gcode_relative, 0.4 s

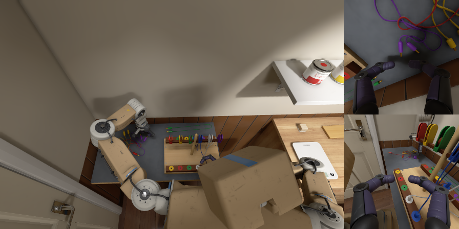R 228 91 158, 14 95 -30, 99 -15 0, 26, tips 0 -22 130, 0 21 131. L 421 422 43, 8 -3 -100, 31 95 -1, 27, tips 0 22 130, 0 -21 131. Base. Camera -75 182 1012, 57 9 -82, 15 -99 0

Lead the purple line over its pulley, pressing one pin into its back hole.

T2 G91 G1 X4.4 Y-2.6 Z-17.6 A0.3 B-0.4 C0.9 S27.0
